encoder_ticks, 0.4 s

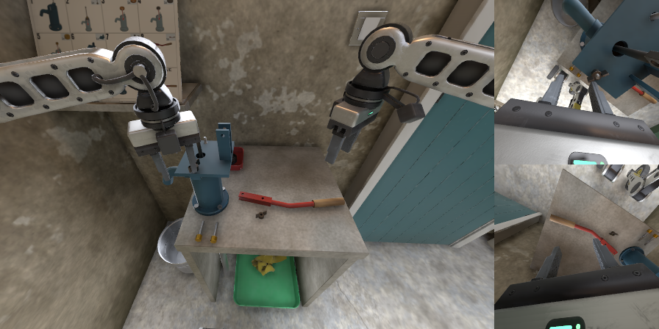R joints 98 43 -86 95 97 -99 11, 466 -198 242, 0 0 -100, -66 75 0, 60. L joints 99 46 -87 112 -81 96 -85, 400 167 228, 0 0 -100, 47 -88 0, 48. Torso joints 353. Base. Head 3 41. Camera 124 4 494, 75 4 -66, 5 -100 0
3168,2539,1072,3127,3155,917,2177,60,3170,2572,1063,3324,1128,3145,1077,48,353,0,0,2048,2080,2518

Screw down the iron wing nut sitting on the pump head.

3168,2539,1072,3126,3155,916,2177,60,3168,2582,1054,3259,1115,3151,1046,48,352,0,0,2048,2080,2516
